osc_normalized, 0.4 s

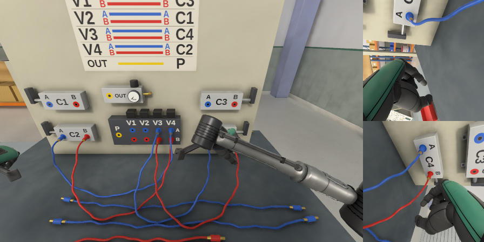R 532 -169 158, -2 -62 -79, 100 -5 1, 11, tips 15 29 124, 15 65 125, 6 43 74, -10 40 66, -21 39 60. L 512 608 111, 1 61 -79, -100 -1 -2, 11, tips 15 -28 125, 16 -65 126, 7 -43 74, -10 -40 66, -21 -39 59. Base. Head 0 22. Camera 138 0 501, 89 0 -46, 0 -100 0

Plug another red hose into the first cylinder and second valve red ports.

[0.002, -0.001, -0.001, 0.000, 0.000, 0.000, 0.77, 0.000, 0.000, 0.000, 0.000, 0.000, 0.000, 0.000, 0.000, 0.000, 0.000, 0.000, 0.000, 0.000, 0.000, 0.000, 0.002, 0.000, -0.003, 0.000, 0.000, 0.000, 0.78, 0.000, 0.000, 0.000, 0.000, 0.000, 0.000, 0.000, 0.000, 0.000, 0.000, 0.000, 0.000, 0.000, 0.000, 0.000, -0.108, 0.052, 0.000, 0.000, 0.000]
